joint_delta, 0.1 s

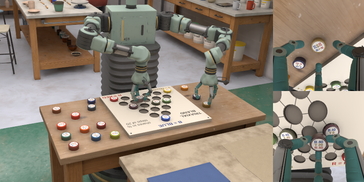R joints 93 21 -106 105 -117 89 -3, 453 -53 64, 0 0 -100, -47 -88 1, 40, tips 0 -27 146, 25 14 145, -24 14 145. L joints 81 52 -91 97 -127 99 6, 506 313 48, 0 0 -100, 99 -16 0, 78, tips 0 47 146, 41 -24 146, -41 -23 146. Torso joints 382. Base. Camera 2012 -536 853, -87 26 -42, 27 96 4

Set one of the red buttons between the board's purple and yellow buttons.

R488455495453503484446485t500514494i482490493m517490493 L492502498496495490497501t500500500i500501500m500500500 B500500500
